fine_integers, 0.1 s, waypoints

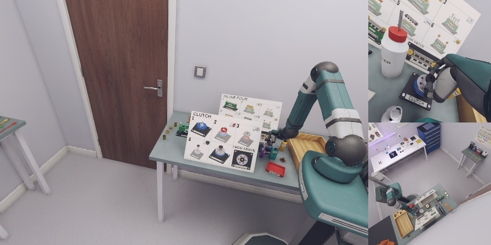R 239 -445 64, 22 -5 -97, 7 -100 7, 8, tips 12 31 105, 18 64 107, 6 45 63. Base. Camera 417 717 859, 29 -78 -55, -92 -38 6
23882,-44511,6408,30604,1120,3457,794,1201,3126,10517,1812,6375,10741,616,4465,6290,0,0,0

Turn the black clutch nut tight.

23755,-44501,6453,30151,-691,5040,0,1951,5099,9480,2250,4188,9411,616,4467,6279,8,0,13
